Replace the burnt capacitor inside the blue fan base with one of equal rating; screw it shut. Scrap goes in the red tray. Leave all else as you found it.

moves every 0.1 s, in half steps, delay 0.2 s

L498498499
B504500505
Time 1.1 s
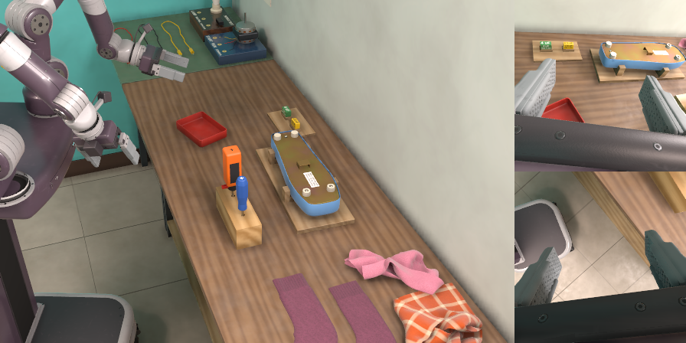C537 R413735569527590533596478482094e346638551 L445737686595532496498493400094e373654669

R498498499 B514499518
B528498535
B541498551
B550499562
B555499568
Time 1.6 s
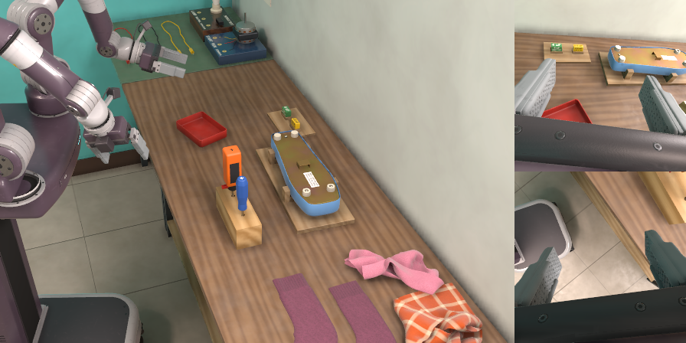C537 R421734574525590535597478489094e354638551 L445736693595532503505493400094e375654670

B555499569
B551499564
R496498499 B542499553
L496498499 B530499537
B515499519
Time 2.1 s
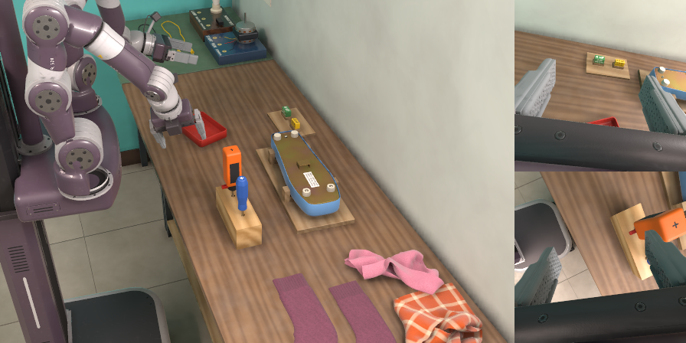C537 R454735595515591540597479511094e391638557 L449737716591533524528493404094e384654677

hold
hold
hold
hold
hold
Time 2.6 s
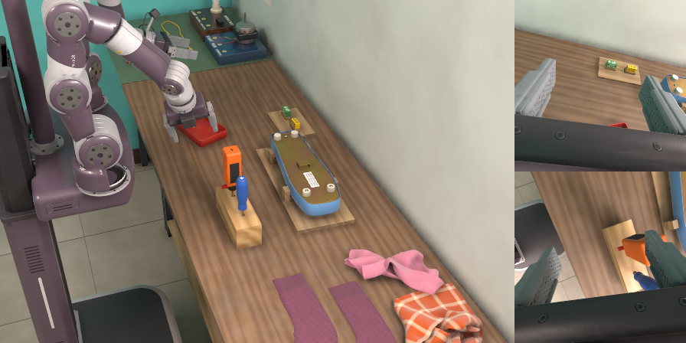C537 R458735600514590540596478516094e402638560 L447737721590532529533493406094e386654680

hold
hold
hold
hold
hold
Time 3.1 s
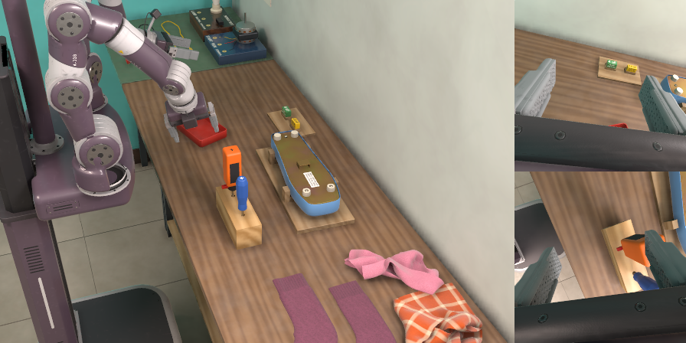C537 R459735600514591540596478516094e402638560 L448737721590532529533493406094e386654680

R526496484507512500500
R549492469514526500500
R562490461517532500500
R562490461518532498500
R562490461518532498500
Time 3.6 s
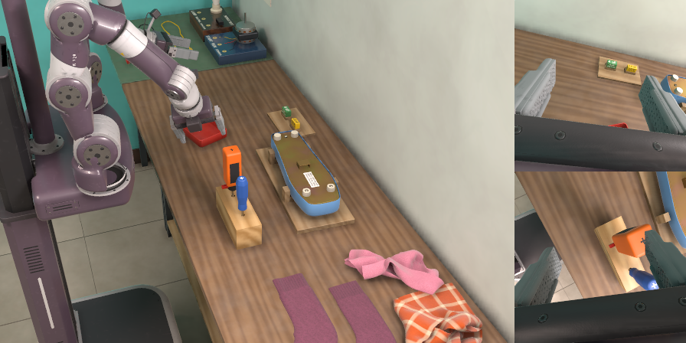C537 R464734597517588544597478507094e404638561 L448737721590532529533493406094e386654680

R562490461517532500500
R562490461517532500500
R562490461517532500500
R563490459517532497500
R560490459517532497500
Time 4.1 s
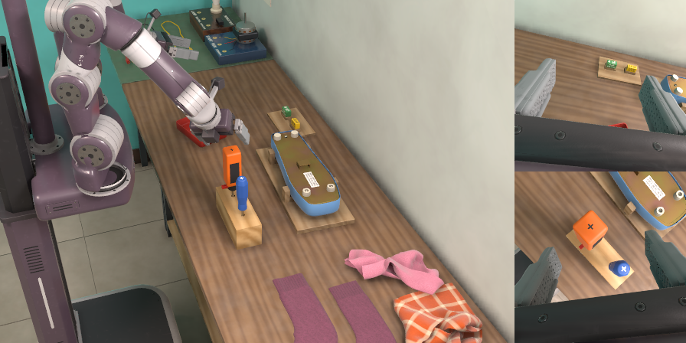C537 R480731588530581551595480476094e412639561 L448737721590532529533493406094e386654680

R560490459517534500500
R563488459517534500500e536504487
R563488459518532498500e538504485
R562488458518532498500e535508485
R560490459518532498500e530510485
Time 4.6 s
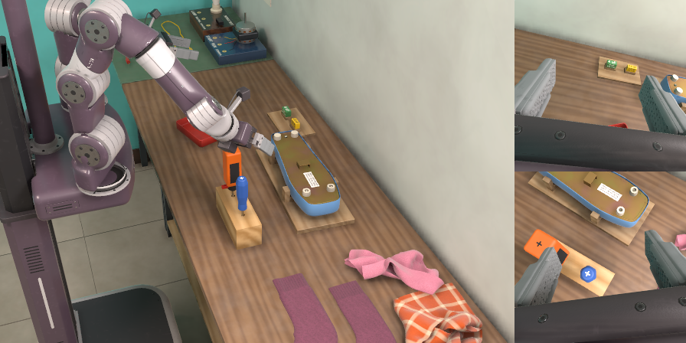C537 R498728577546572553583487445094e422641558 L448737721590532529533493406094e386654680

R560488459517532497500e529510486
R562488458516534499500e529510486
R558490460516532499500e528510488
R536492474511520498500
R512494489506508499500
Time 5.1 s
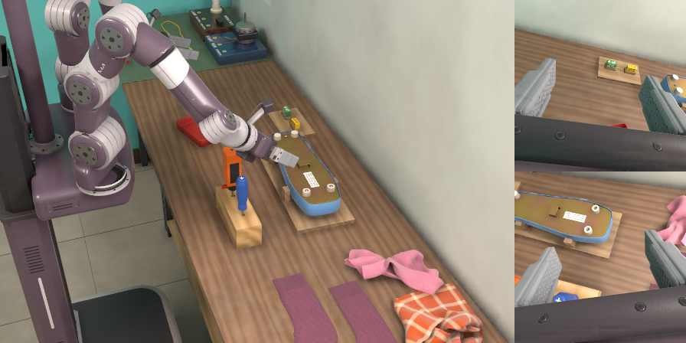C537 R514726567560564548564498423094e430643554 L448737721590532529533493406094e386654680

R501496498
hold
hold
hold
hold
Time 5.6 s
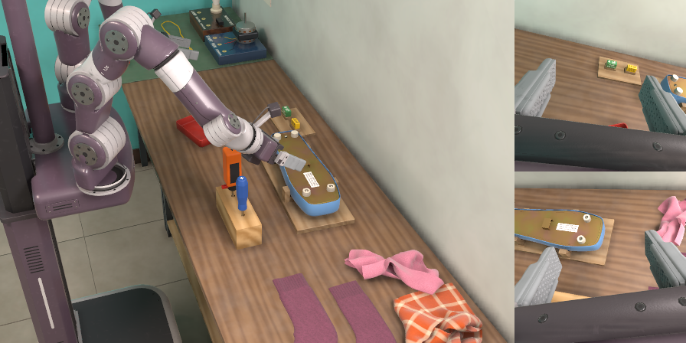C537 R517725565563562547560500420094e433644552 L448737721590532529533493406094e386654681

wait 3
L501498498497498498500
R498498499 L507496497491496496500
L514494498485494494500
L518490498480492491500
L523488495473488486500
L530486492467486484500e513500485
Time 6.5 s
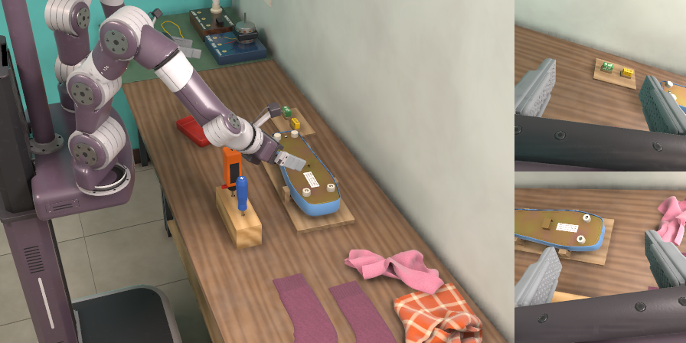C537 R517725565563562547560500420094e433644552 L450736721590532529536484408094e387654680

L535484488461484482500
L539480486455482478500
L543478484447482475500
L547478479441480473500
L550476474436478469500
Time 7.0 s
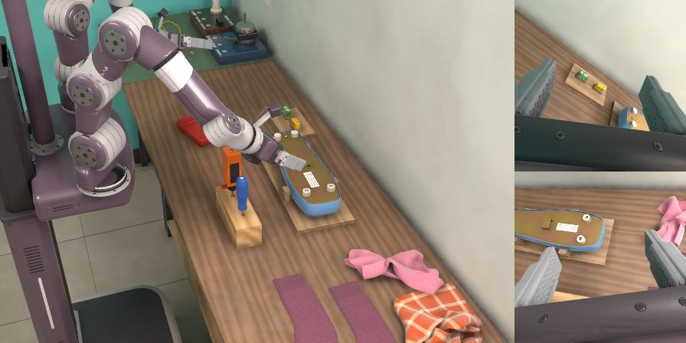C537 R517725565563562547560500420094e432644553 L460732719591527532542448425094e391653677

L550476467429478465500
L552476461423478463500e522498472
Re502498501 L552474454417478461500e517498465
L551472448412478458500
L549474441408478457500
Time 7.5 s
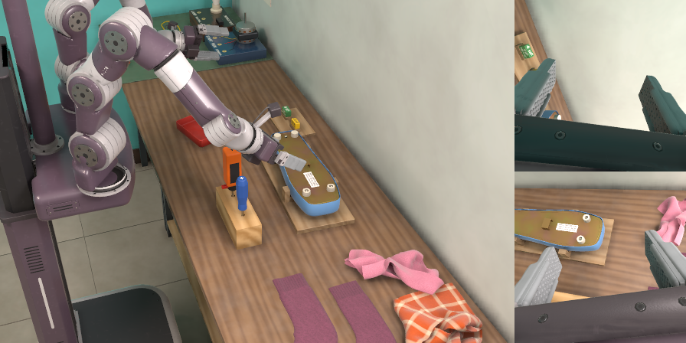C537 R517725565563562547560500420094e432644553 L474727711591521535529406481094e398652672

L546476435404480456500
L541478428399480456500
L537480423396480453500
L532482417391482453500
L523486411389482453500
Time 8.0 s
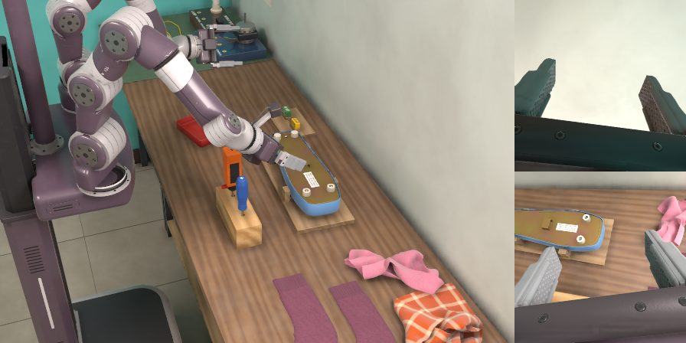C537 R517725565563562547560500420094e433644552 L486721695591516538487423563094e402651662

L516490408386482454500
L508494405385482455500e498494457
L499496404385482458500e496492458
L490500403386480461500e490492461
Re500502500 L483506402384478463500e489494460
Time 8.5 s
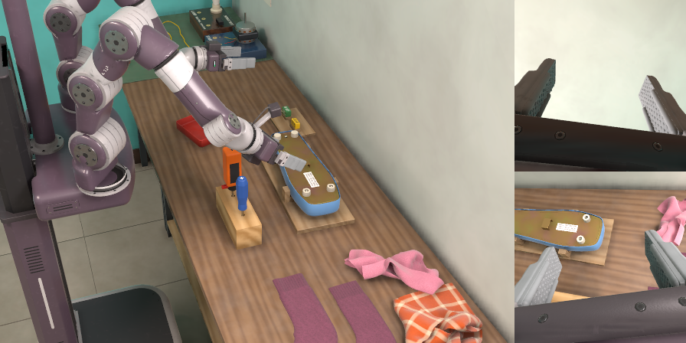C537 R517725565563562547560500420094e433644552 L492719671590516539458522588094e403650650

L478510403386478464500e485496465
L469512405390478469500e483496468
L461512409393476471500e479494471
L456516413396474473500e481494472
L453518418401472477500e480496473
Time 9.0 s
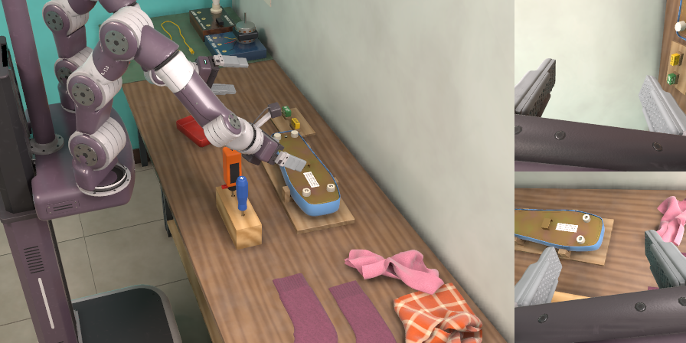C537 R517725565563562547560500420094e433644552 L486721646589526538467593514094e400649640

Re500502500 L449520423405472482500e480494476
L445520429411472484500e477496481
L443522435419472487500e477498484
L443520442425472491500e478498487
L444518448431472493500e481496489
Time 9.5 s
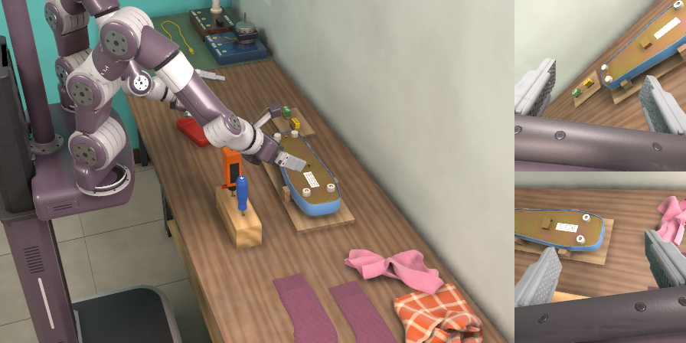C537 R517725565563562547560500420094e433644552 L473726625586538533494573432094e394647633

L446518455437472495500e483496490
L450516460446474496500e484498491
L454514468452476498500e486498492
L458514473460480498500e486498495
L465510480468484500500e491498496
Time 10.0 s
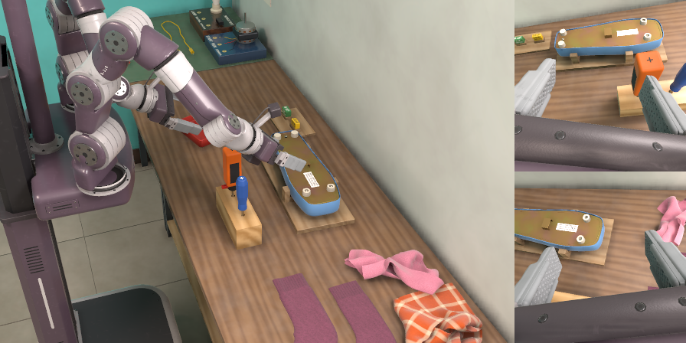C537 R517725565563562547560500420094e433644552 L459731611582550529519525405094e389647630

L472508485476486500500e492498497
Re500502500 L480506491482490502500e495496497
L486504495489494502500
L494500498494498501500
hold
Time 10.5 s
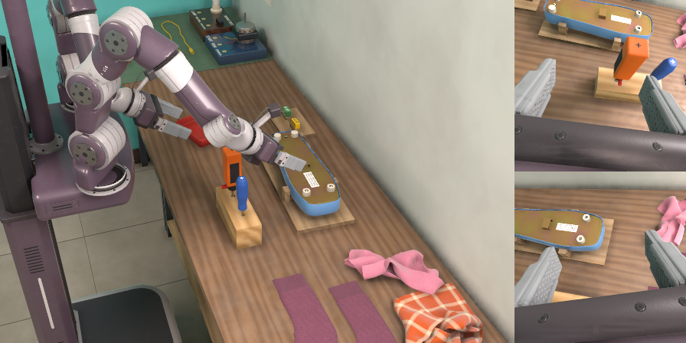C537 R517725565563562547560500420094e433644552 L451733607579556527531501405094e386646629

hold
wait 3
L498498503
L497498505
hold
hold
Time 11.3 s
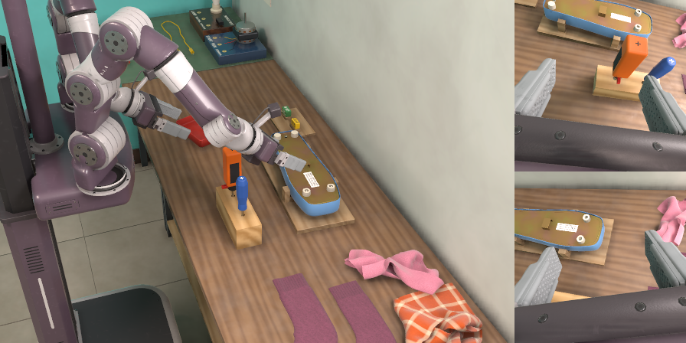C537 R517725565563562547560500420094e433644552 L451733606578556526532500405094e386646629

hold
R499504502e500504500 L499506502e501508498
R498518503e500516500 L499518502e502520497
R498534503e504528498 L499534502e505532493
R499538502e506532499 L499538502e505536493
R499534502e503530500 L499534502e503534495
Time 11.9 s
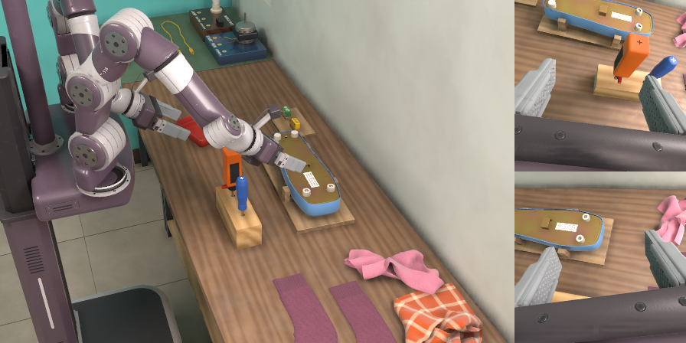C537 R517726565563562547560500420094e433645552 L451734607578556526532500405094e386647629

R497528500e500528500 L499528502e501530498
R497524500e497528500 L499526502e500528500
R499524502e497528500 L499526502e499530502
R499526502e499530502 L499526502e499532502
R499520502e493526503 L499518502e497528508
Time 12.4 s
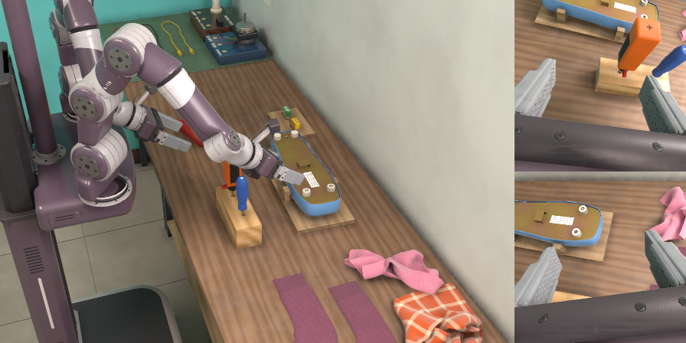C537 R517736564563562547560500420094e433653552 L451744607578556526532500405094e386656628

Re493516503 Le497516508
R498498503
hold
hold
L500506500500500500460
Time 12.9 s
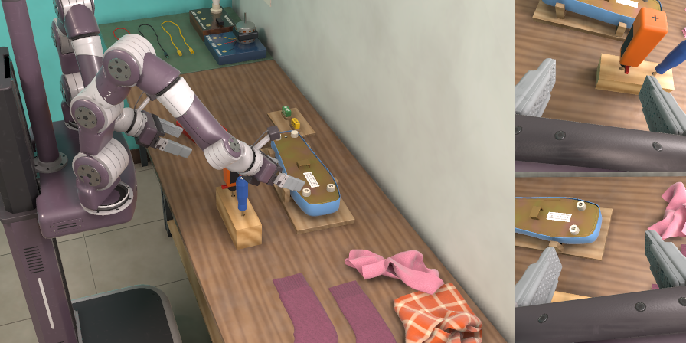C537 R517740565563562547560500420094e432659552 L451748607578556526532500405094e386661630

L514528490499498502460
L531554480498498506460
L540568474497500508460
L540570474497500508460
L540568474498500506480
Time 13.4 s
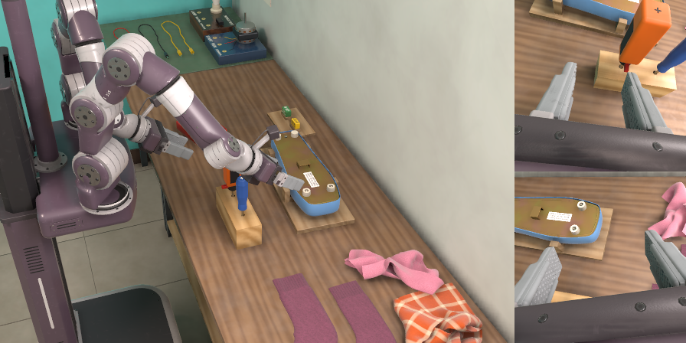C537 R517740565563562547560500420094e432659552 L454753604577558527533500406049e390664624

L540570474497500508500
L540570474495500507500
L539566476495500507500
L535550485
L532532496
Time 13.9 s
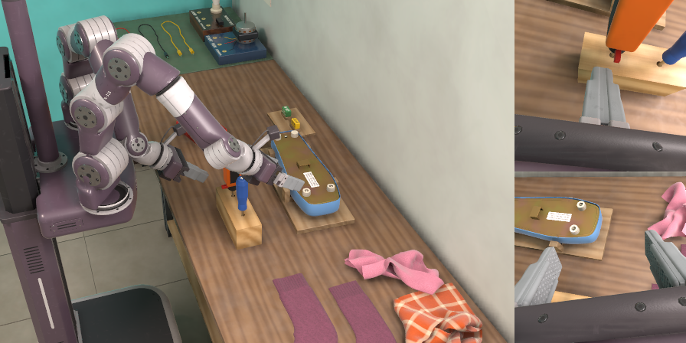C537 R517740565563562547560500420094e432659553 L464770598573563527534501406000e402676612

L527516504
L523506509
L520500509
L519500508
L514498505
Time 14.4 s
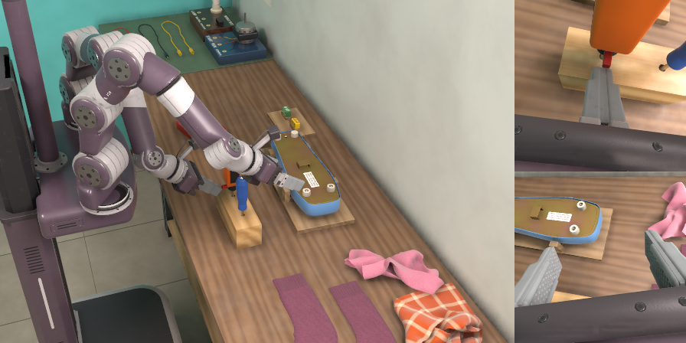C537 R517740565563562547560500420094e432659553 L473780597571565526534500406000e409683609

L503498502
hold
L499498502500500500500
hold
hold
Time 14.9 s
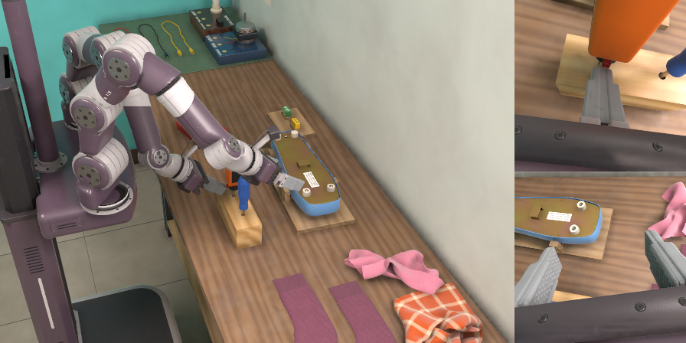C537 R517740565563562547560500420094e432659552 L476781597571565526534500406000e411683609

hold
L485486497501500498540
L473474493501500496540
L479466495501500491540
L495464504505500486537
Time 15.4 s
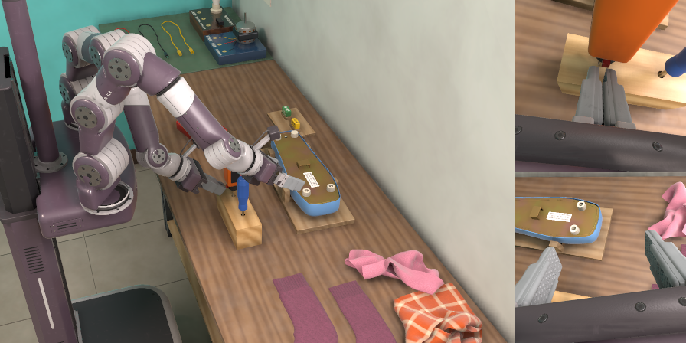C537 R517740565563562547560500420094e432659553 L474779597572565526534500406021e410682609

L516466509506498485500
L530474514507498483500
L540484516507500483500
L545490520506500485500
R499498502 L545494520503500485500
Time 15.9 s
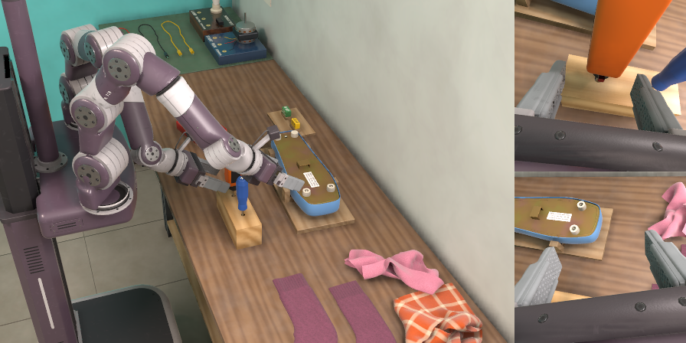C537 R517740565563562547560500420094e432659553 L477771598579554529534500406073e407680610

L542496517505500486500
L526496511
L508496506501500496500
hold
L497498500500500500460
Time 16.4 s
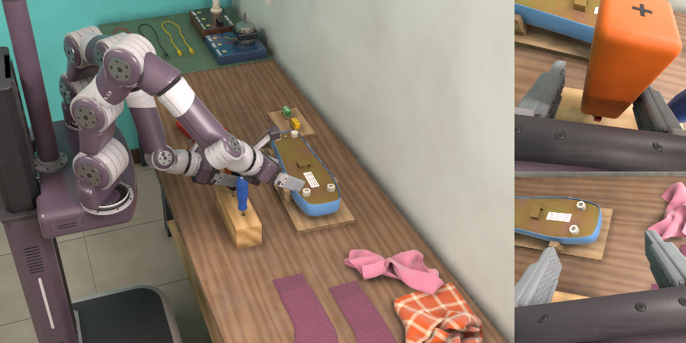C537 R517740565563562547560500420094e432659552 L487770602583546531534501406073e413685610

L497498500500500500460
L499500502500500500460
L498502503500500500460
L498500503498500499490
L498500503498500499490
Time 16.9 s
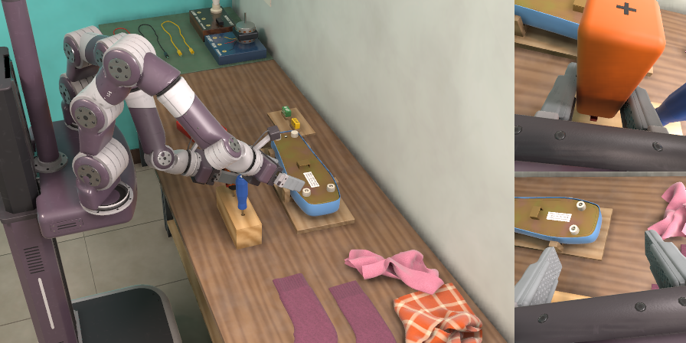C537 R517740564563562547560500420094e432659552 L487770602584545531534501406046e413685610

L498500503498500499490
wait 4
L498462503
L498424503
L499396502
L499398504
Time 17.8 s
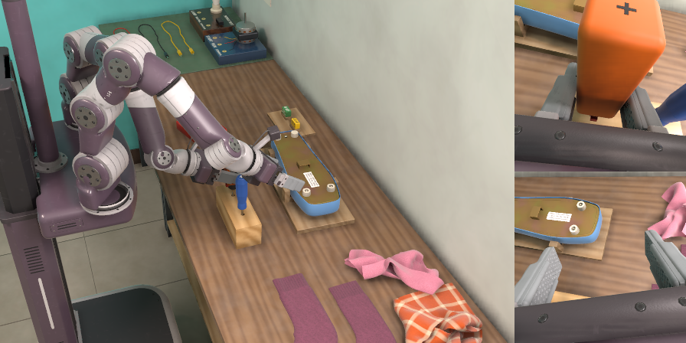C537 R517740565563562547560500420094e432659553 L487770602584545531534501406046e412683611

L509404519
L520418538
L536448567501498498500
L549476591501496498500
L553492601501496498500
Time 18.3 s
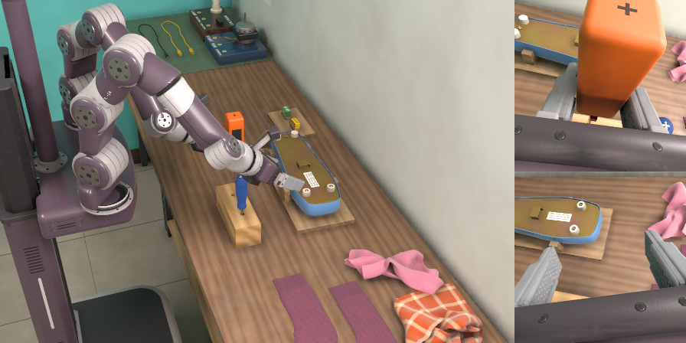C537 R517740565563562547560500420094e433659552 L488746604584545530534500406046e404669622

L553494601501496498500
L551494602502496497500
L551494602502496497500
L551496602501496498500
L552496603501496498500
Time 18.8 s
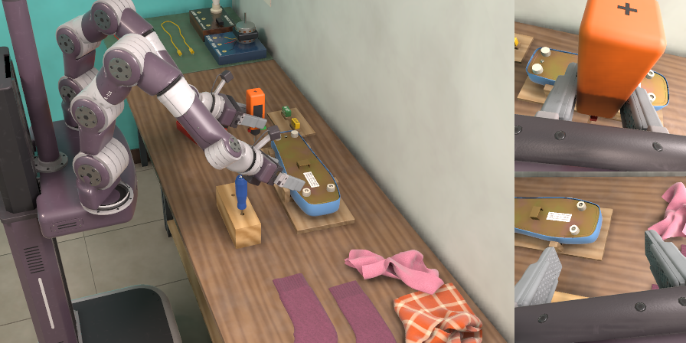C537 R517740565563562547560500420094e433659552 L501742627583545533536501407046e409668633

L553494601501496498500
L552496600501496498500
Re500502500 L546500594e538514537
L542506586501498496500
L534516570
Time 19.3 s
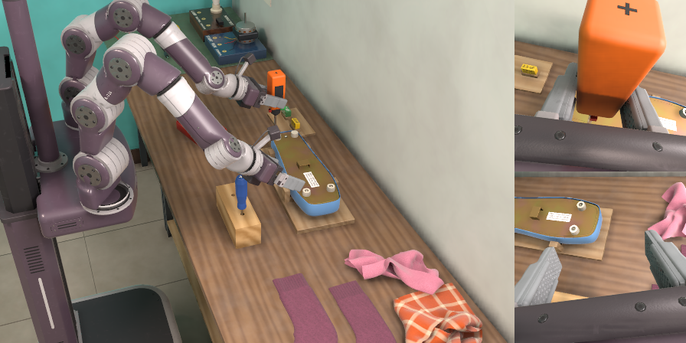C537 R517740565563562547560500420094e432659552 L516742654582545536539501408046e417671644

L525524554501498498500
L514518529
hold
hold
hold
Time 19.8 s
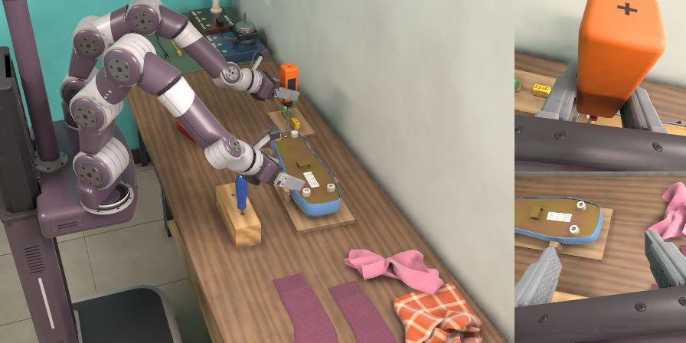C537 R517740565563562547560500420094e432659552 L526748673582544537541502409046e425676651

L497496500
hold
L494502501
L491512499498500499500
L490520497
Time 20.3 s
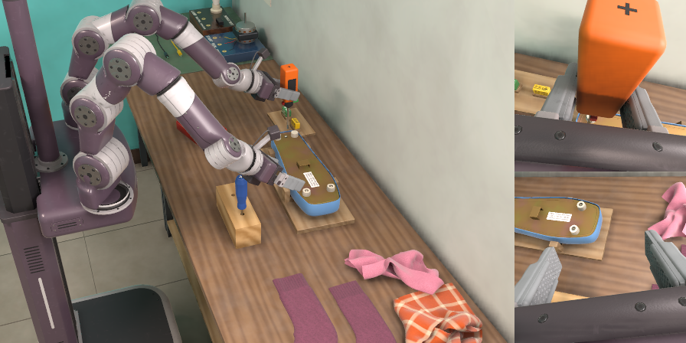C537 R517740565563562547560500420094e432659552 L526748673582544537541501409046e425676651

L494520498
L496518499
L497518500
L494520501499500502500
hold
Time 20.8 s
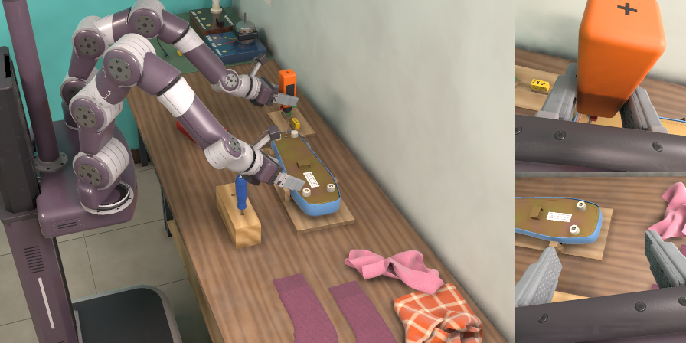C537 R517740565563562547560500420094e432659552 L525752672582543537541501409046e426679650

hold
hold
hold
hold
hold
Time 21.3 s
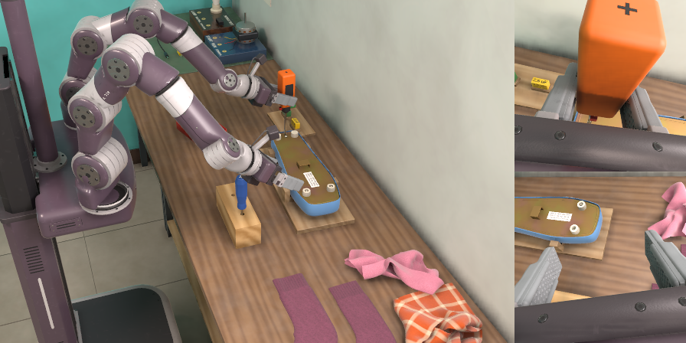C537 R517740564563561547560500420094e433659552 L524752672582544536540500409046e426678650

hold
L496522502
L499520502
hold
hold
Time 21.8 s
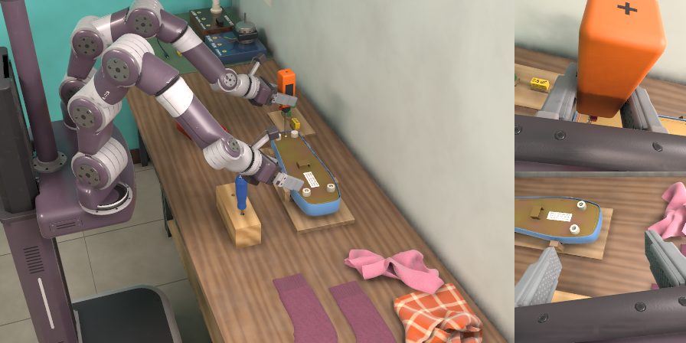C537 R516739564563561547560500420094e433659552 L524751671583543536540499409046e426678650

hold
hold
L502520504
hold
hold
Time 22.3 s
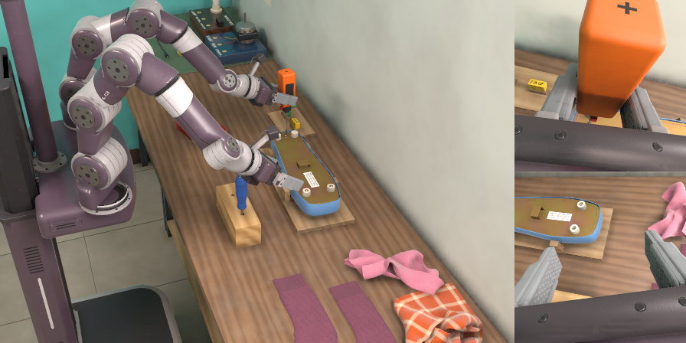C537 R516740564563561547560500420094e432659552 L524751672583541536540499409046e426679651

hold
L499520504
hold
hold
hold
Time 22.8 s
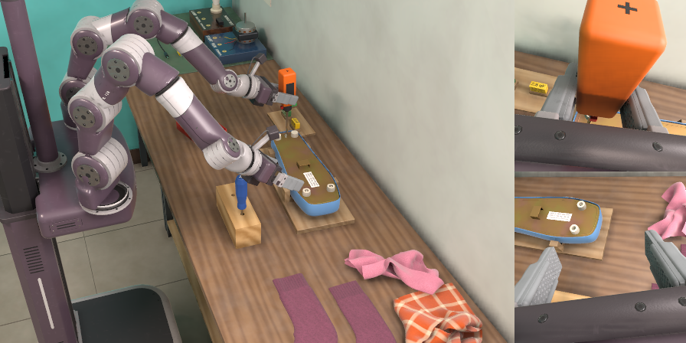C537 R517740564563562547560500420094e432659552 L525750672583542537541500409046e426679650

hold
L498520499
hold
hold
hold
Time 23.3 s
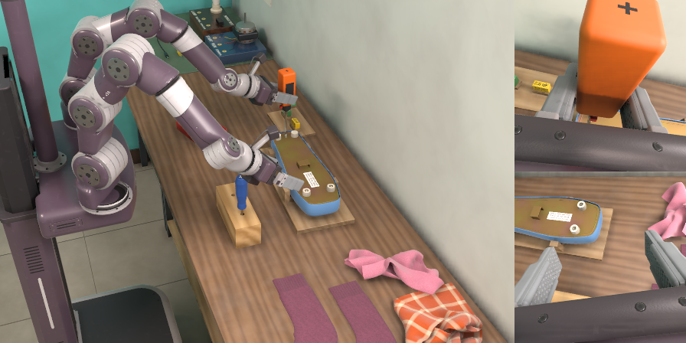C537 R517740565563561547560500420094e432659552 L524751672582543537541501409046e426678650

hold
hold
L498520499496500502500
hold
hold
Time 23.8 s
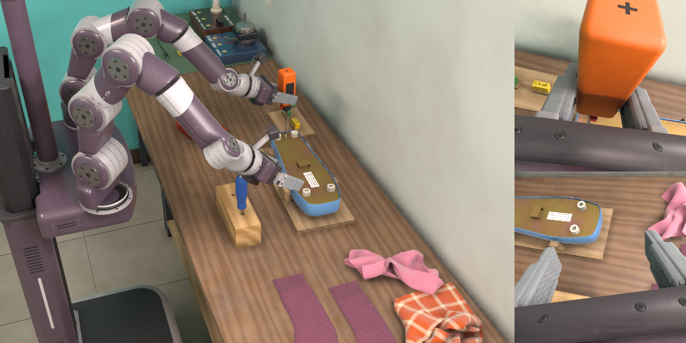C537 R517740565563561547560500420094e432659552 L524751672582542537541501409046e426678650

hold
hold
hold
hold
hold
